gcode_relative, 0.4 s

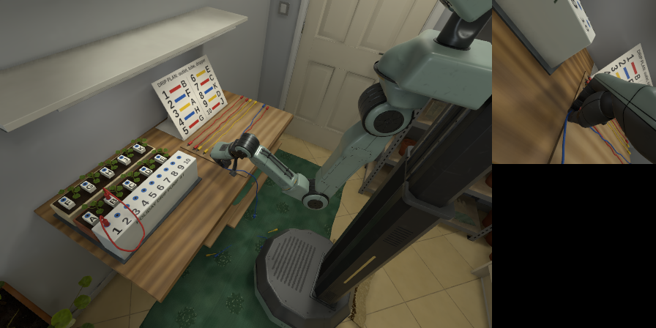R 545 42 840, 0 -34 -94, 100 1 0, 0, tips 18 50 149, 23 62 150, 8 54 76, -13 51 68. Base. Camera 174 675 1613, 27 -64 -72, -88 -47 9

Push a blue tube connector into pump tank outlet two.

G91 G1 X-14.4 Y5.6 Z53.7
